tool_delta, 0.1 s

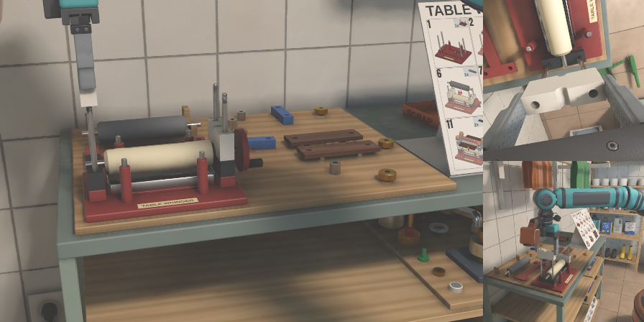R -217 187 855, 1 100 0, 26 -1 -97, 83. Camera 1149, 0 35 94, 100 1 0

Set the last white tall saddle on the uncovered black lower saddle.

R500500506500500500494
